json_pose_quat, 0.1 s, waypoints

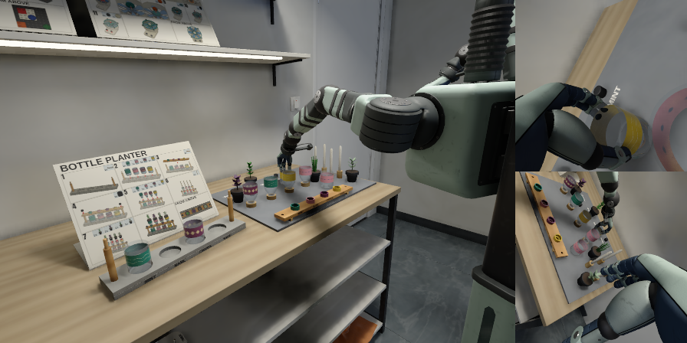R 389 -237 1132, 1 0 -100, 64 76 1, 81, tips 13 -10 103, 18 89 104, 3 90 105, -11 90 102. L 717 190 868, 0 0 -100, -100 -6 0, 48, tips 13 -10 105, 20 -70 106, 5 -70 105, -8 -34 53. Base. Camera -389 629 1218, 93 -25 -28, -28 -96 -5
{"right": {"position": [0.389, -0.237, 1.132], "rotation": [0.003, 0.343, 0.939, 0.002], "gripper": 0.081, "thumb": [0.013, -0.010, 0.103], "index": [0.018, 0.089, 0.104], "middle": [0.003, 0.090, 0.105], "ring": [-0.011, 0.090, 0.102]}, "left": {"position": [0.717, 0.190, 0.868], "rotation": [0.001, -0.727, 0.687, 0.002], "gripper": 0.048, "thumb": [0.013, -0.010, 0.105], "index": [0.020, -0.070, 0.106], "middle": [0.005, -0.070, 0.105], "ring": [-0.008, -0.034, 0.053]}, "base": [0.000, 0.000, 0.000]}

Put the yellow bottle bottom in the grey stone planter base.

{"left": {"position": [0.710, 0.197, 0.925], "rotation": [0.002, -0.729, 0.684, 0.004], "gripper": 0.033, "thumb": [0.014, -0.023, 0.103], "index": [0.020, -0.064, 0.105], "middle": [0.005, -0.062, 0.103], "ring": [-0.008, -0.034, 0.050]}}
